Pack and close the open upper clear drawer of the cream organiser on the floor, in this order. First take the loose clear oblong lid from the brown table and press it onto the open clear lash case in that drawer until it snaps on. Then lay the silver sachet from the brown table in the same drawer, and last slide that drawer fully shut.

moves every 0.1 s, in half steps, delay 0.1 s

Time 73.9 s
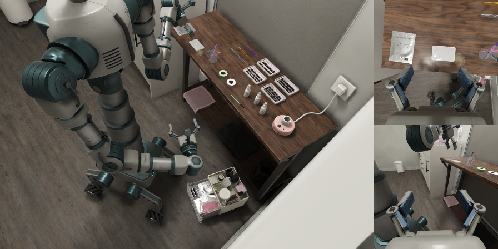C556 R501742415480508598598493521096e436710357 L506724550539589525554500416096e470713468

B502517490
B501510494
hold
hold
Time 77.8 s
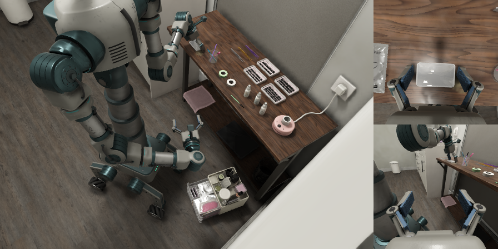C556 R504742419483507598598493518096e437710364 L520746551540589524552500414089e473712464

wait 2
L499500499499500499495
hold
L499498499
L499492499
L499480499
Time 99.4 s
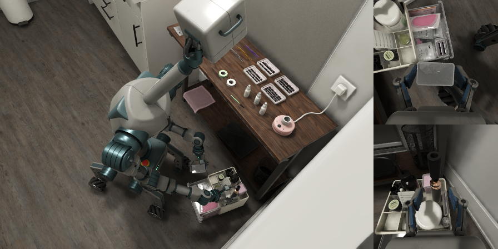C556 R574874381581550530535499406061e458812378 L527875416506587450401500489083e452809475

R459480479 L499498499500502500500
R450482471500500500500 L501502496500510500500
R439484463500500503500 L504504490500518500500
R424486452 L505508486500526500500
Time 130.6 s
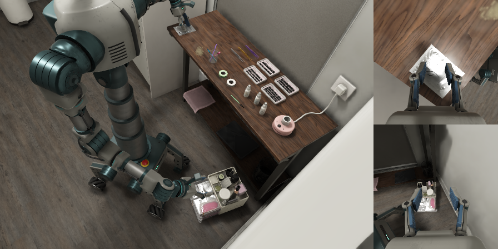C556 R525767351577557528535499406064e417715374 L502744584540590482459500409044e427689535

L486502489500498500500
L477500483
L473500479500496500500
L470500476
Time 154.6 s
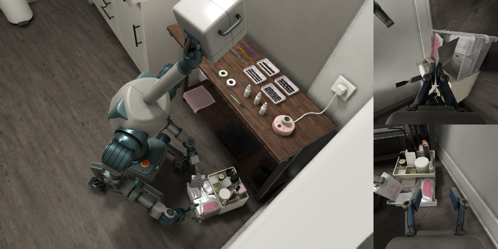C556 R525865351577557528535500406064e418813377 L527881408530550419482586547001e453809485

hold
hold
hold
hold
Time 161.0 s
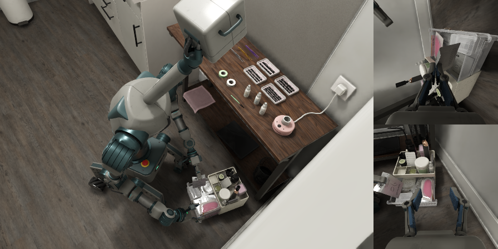C556 R525865351577557528535499406064e418813377 L528881406532550419482587546001e476808507

L521506453496492493500
L522508449493492493500
L520508450494492492500
L519510454496492493500
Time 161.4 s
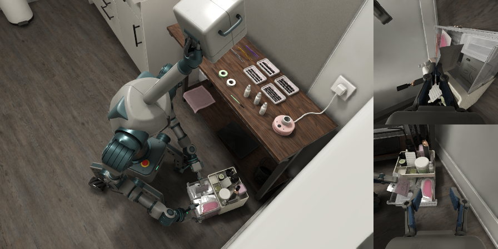C556 R525865351577557528535499406064e418813377 L532883396538544419484590542001e471812493

L515516464499494496500
L508522480500496497500
L501526499
L495524511
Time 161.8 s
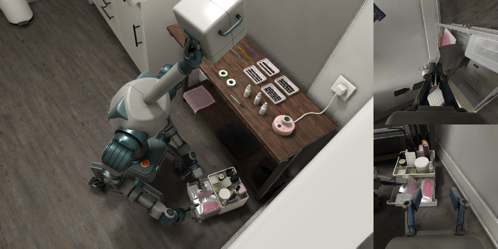C556 R525865351577557528535500406064e418813377 L535887389543542420486591540001e467814477

L490520521501500501500
L489518528
L489516528506500503500
L491518527511500503500
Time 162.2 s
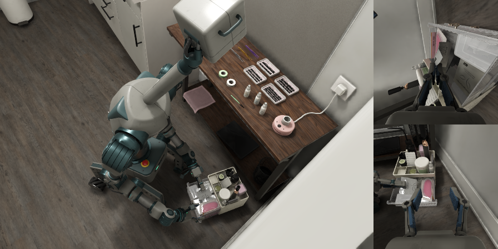C556 R525865351577557528535500406064e418813377 L533892394542543420485590541001e466814475

L492522523517500505500
L493524518521500510500
L504508501517500505500e582504568
L503506503516500504500e621498576
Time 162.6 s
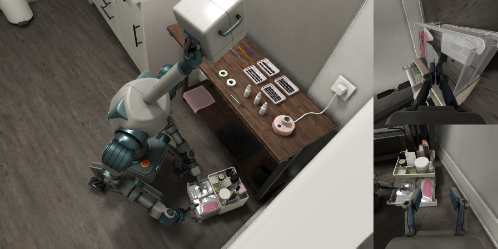C556 R525865351577557528535500406064e418813377 L532897398540555427481583552001e469814482

L495518514517500508500
L492524523521500510500
L495518514521500510500
L497516511523500511500
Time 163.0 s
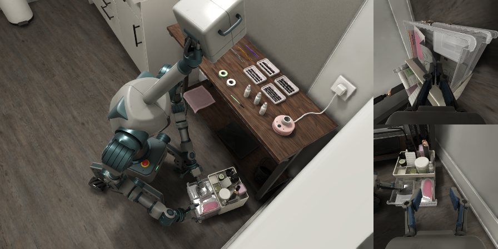C556 R525865351577557528535499406064e418813377 L531900399539564433478577560001e492812494

L497510506516502507500
hold
hold
hold
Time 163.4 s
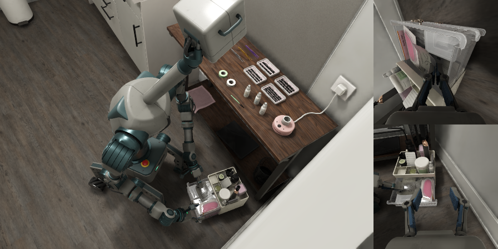C556 R525865351577557528535499406064e418813377 L531903401535573441475568569001e503811494

hold
hold
hold
hold
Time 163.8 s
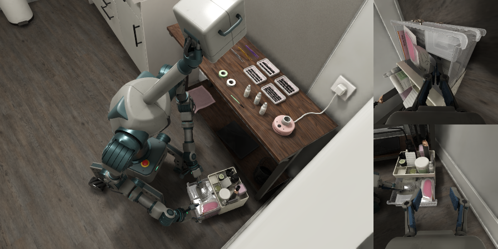C556 R525865351577557528535500406064e418813377 L531903401535573441475568569001e503811494

L500496500
hold
hold
hold
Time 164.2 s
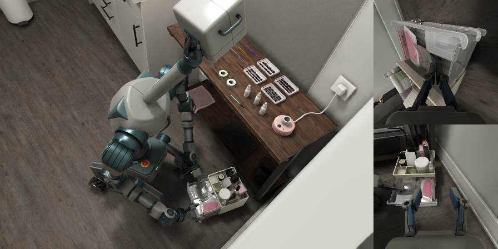C556 R525865351577557528535500406064e418813377 L531902401535573441475568569001e503810494

hold
hold
hold
hold
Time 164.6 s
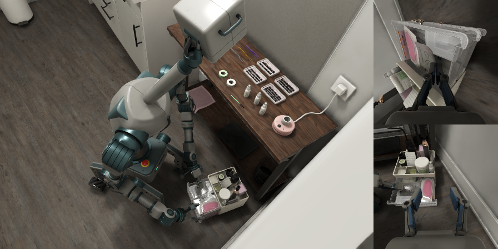C556 R525865351577557528535499406064e418813377 L531902401535573441475568569001e503810494

hold
hold
hold
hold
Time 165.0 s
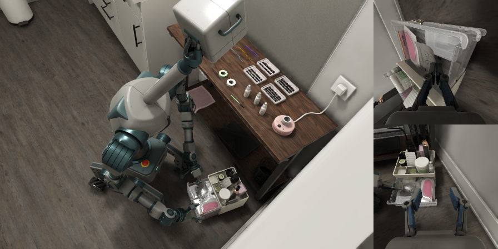C556 R525865351577557528535499406064e418813377 L531902401535573441475568569001e503810494

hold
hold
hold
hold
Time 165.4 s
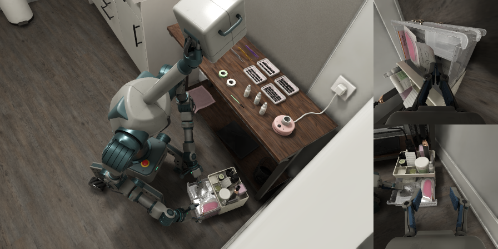C556 R525865351577557528535499406064e418813377 L531902401535573441475568569001e503810494

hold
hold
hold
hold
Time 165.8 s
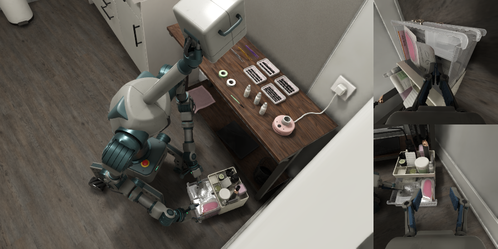C556 R525865351577557528535500406064e418813377 L531902401535573441475568569001e503810494

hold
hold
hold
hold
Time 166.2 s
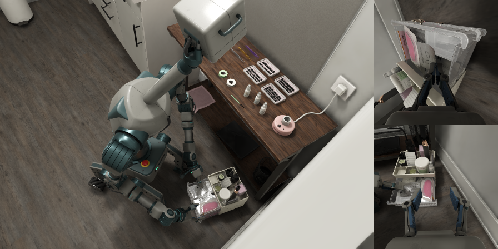C556 R525865351577557528535500406064e418813377 L531902401535573441475568569001e503810494

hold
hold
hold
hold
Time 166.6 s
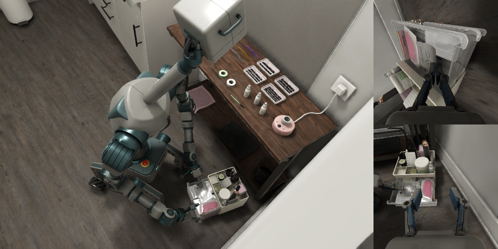C556 R525865351577557528535499406064e418813377 L531902401535573441475568569001e503810494

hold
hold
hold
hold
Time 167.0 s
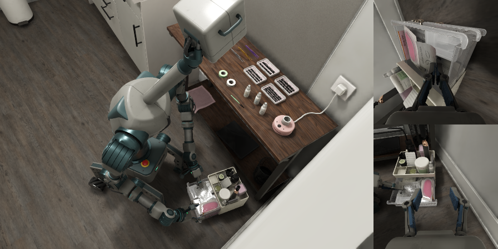C556 R525865351577557528535500406064e418813377 L531902401535573441475568569001e503810494

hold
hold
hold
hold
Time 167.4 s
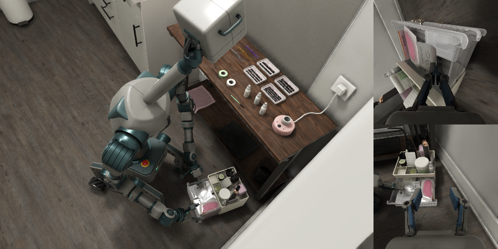C556 R525865351577557528535499406064e418813377 L531902401535573441475568569001e503810494

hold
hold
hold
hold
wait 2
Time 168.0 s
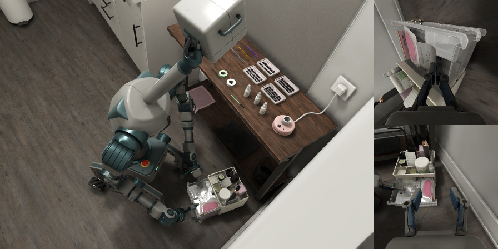C556 R525865351577557528535499406064e418813377 L531902401535573441475568569001e503810494

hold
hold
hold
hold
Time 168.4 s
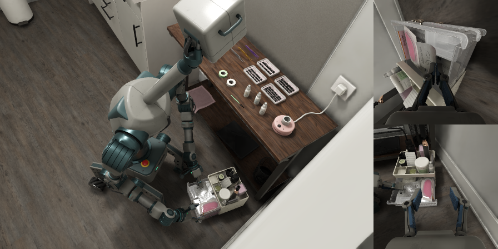C556 R525865351577557528535499406064e418813377 L531902401535573441475568569001e503810494

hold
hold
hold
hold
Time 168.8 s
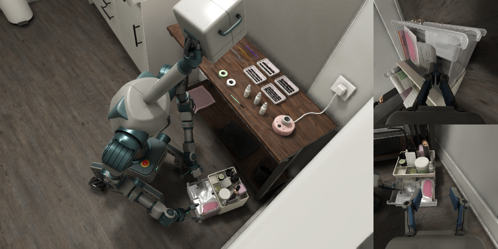C556 R525865351577557528535499406064e418813377 L531902401535573441475568569001e503810494

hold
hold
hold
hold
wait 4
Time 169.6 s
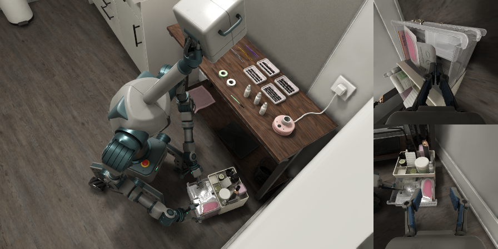C556 R525865351577557528535499406064e418813377 L531902401535572441475568569001e503810494

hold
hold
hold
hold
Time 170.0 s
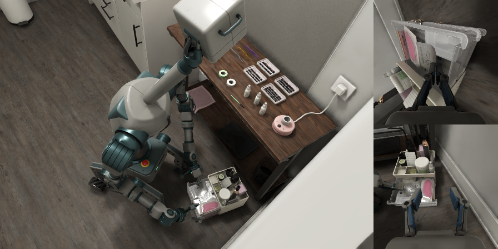C556 R525865351577557528535499406064e418813377 L531902401535573441475568569001e503810494

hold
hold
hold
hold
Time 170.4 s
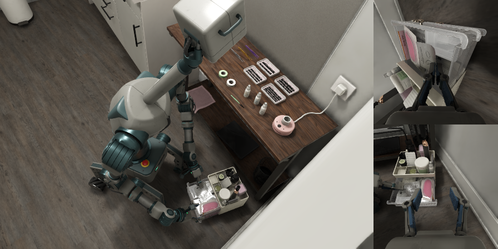C556 R525865351577557528535499406064e418813377 L531902401535573441475568569001e503810494

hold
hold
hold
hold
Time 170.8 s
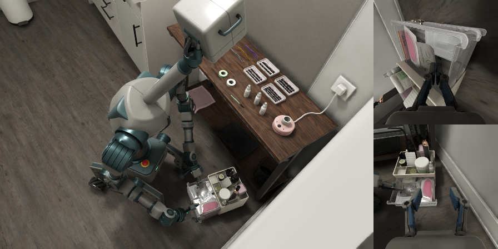C556 R525865351577557528535499406064e418813377 L531902401535573441475568569001e503810494

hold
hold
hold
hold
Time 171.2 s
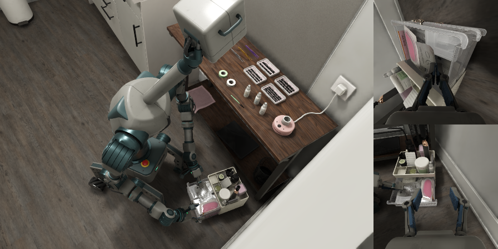C556 R525865351577557528535499406064e418813377 L531902401535572441475568569001e503810494

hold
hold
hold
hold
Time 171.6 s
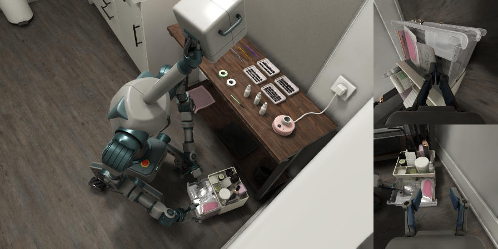C556 R525865351577557528535499406064e418813377 L531902401535572441475568569001e503811494

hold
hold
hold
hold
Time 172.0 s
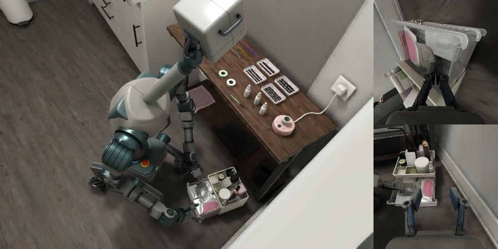C556 R525865351577557528535499406064e418813377 L531902401535572441475568569001e503811494

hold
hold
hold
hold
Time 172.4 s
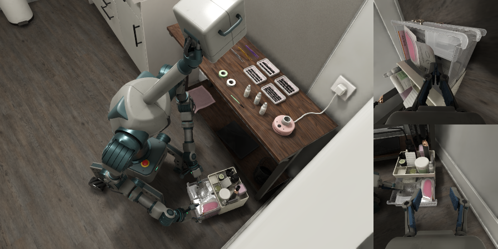C556 R525865351577557528535499406064e418813377 L531902401535572441475568569001e503811494

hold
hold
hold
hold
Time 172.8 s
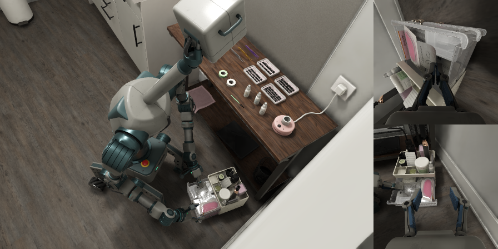C556 R525865351577557528535499406064e418813377 L531902401535573441475568569001e503810494

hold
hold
L503490497497506506510
L506486494492514511511
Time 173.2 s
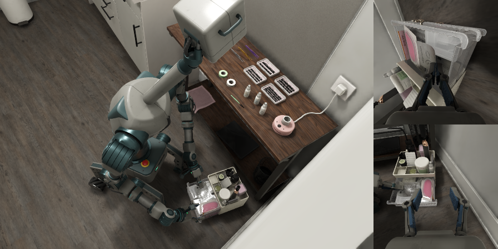C556 R525865351577557528535500406064e418813377 L531902401534573440475568569001e503810494

L507484493485520516500
L506486497482524519505
L507488498482526521500
L506490500483526520500
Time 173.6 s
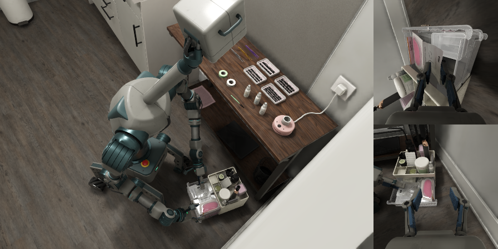C556 R525865351577557528535499406064e418813377 L532900400516569429476572565022e513807496

L504492501490516513500e525492491
Le500502497
hold
Le489506497
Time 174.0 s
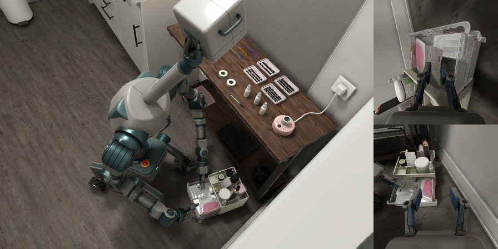C556 R525865351577557528535500406064e418813377 L533899400504565424477574563022e519805495

hold
Le479510499
hold
L497498500500500500500e469514500
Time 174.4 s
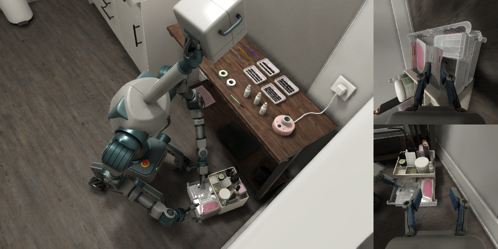C556 R525865351577557528535500406064e418813377 L533899400503565424477574563022e517806495

Le459516499
Le453518496
Le452516492
L497498500501502501503e462514491
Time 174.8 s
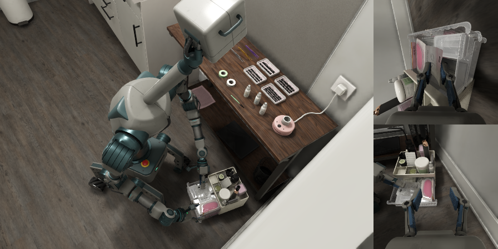C556 R525865351577557528535499406064e418813377 L533899400503565424477574563022e510808496

L499498499510504507500e503502491
L500498500520506511500
L501498499528502511500
L499502501536498509500
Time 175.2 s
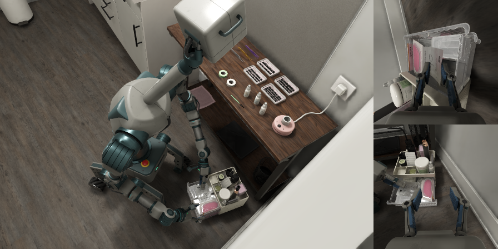C556 R525865351577557528535499406064e418813377 L533899400497572431475566571025e508809495

L500502500537496508500
L500502500537496508500
L500502500537496508500
L499500501538496506500
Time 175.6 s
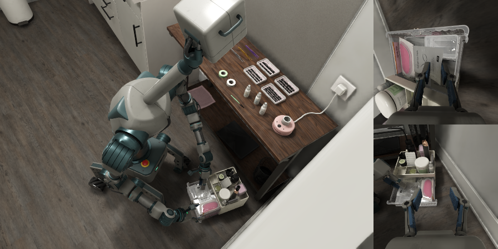C556 R525865351577557528535499406064e418813377 L533901400494586450470547583025e509810490

L499496501538496506500
L497488500537496505500
L497472500528498500500
L497458500518498495500
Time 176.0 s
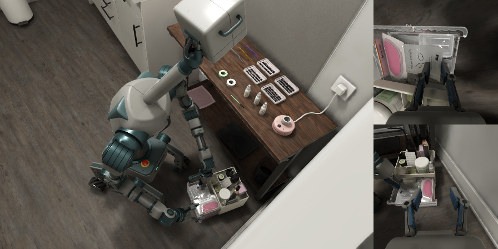C556 R525865351577557528535500406064e418813377 L533900400492597477466519592025e511811481

L497454500514498494500
L497456500511500494500
L497464500508500494500
L497476500
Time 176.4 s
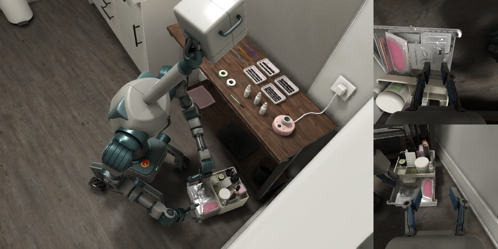C556 R525865351577557528535500406064e418813377 L532891400496599486465511593025e512811480

L497488500501500499500
L500494500
hold
hold
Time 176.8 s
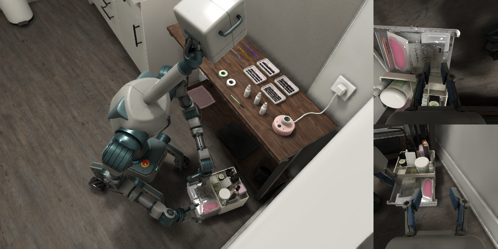C556 R525865351577557528535500406064e418813377 L532889400498599488465511593025e512811481

hold
hold
hold
R494504503500498500497 L503494503499490501500
R489512506499496501483 L507490507497478503500
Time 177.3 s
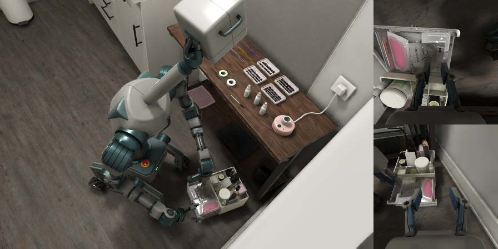C556 R525865351577557528535500406064e418813377 L532889400497599488465511593025e512811481

R480528512497492506500 L510486510496470504500
R473542519496486507469 L513484510493466504500e493500516
R462558525495482511500 L516486510493464504500
R455572529493478513471 L514488511494464506497
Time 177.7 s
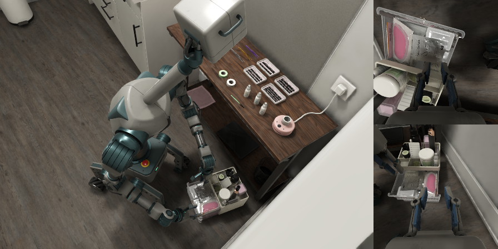C556 R521873354572561533542499409031e417813375 L535886402497599483444512582025e510811484

R458576529493480513500 L514488508494464506500
R465574525495482511490 L514490508493464504496
R475564520494486509500 L514492508493464504500
R483554517497492506495 L516492507493464504500
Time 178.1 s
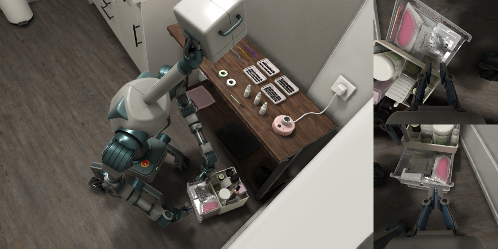C556 R513889360561568540555500416004e417813372 L538884404498598478424513563020e506812486

R492550514499496504500 L517494505493464504500
R496550510497496503500 L517496505494464506495e489502500
R499548510 L516498507494464506500
R502546510 L517498505493464504497
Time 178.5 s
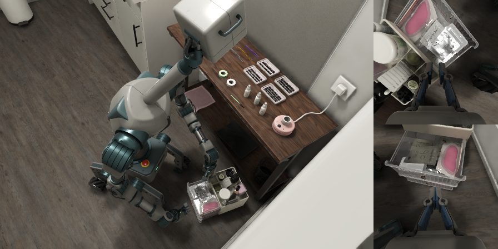C556 R511901362558570541558500419000e421814370 L542884405500596473409511540015e502812487

R502534507 L514498505493464504500
R500520503 L516496507493464504500
R500508500 L517496505493464504500
R500502500 L517498505494464506496
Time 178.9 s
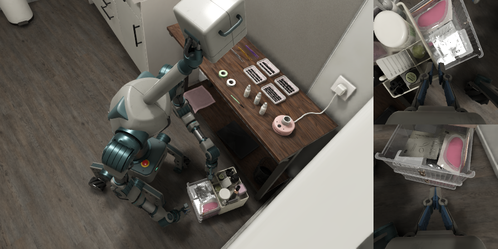C556 R511908364558570541558500419000e427815369 L545884406504595469401509513011e498813487

L516498504494464506500e486504492
L514498505494464503500e486504492
L516500507494464503500
L517504505493464504495
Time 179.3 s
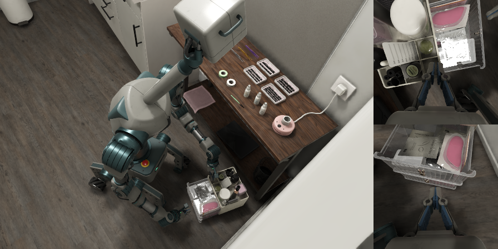C556 R511908364558570541558500419000e427815369 L549884407508594466401505490005e494814486

L514512505496470504500
L510518504497476503500
L506520503499486501500
L501516501
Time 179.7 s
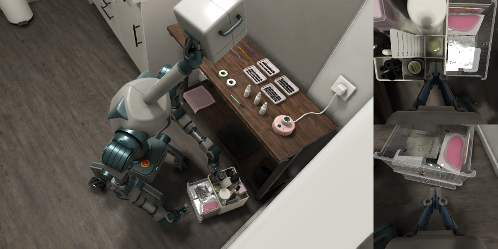C556 R511908364558571541558500419000e427815369 L552888408513593465406500466000e491815482

L500506500499498499500
L500500500
hold
hold
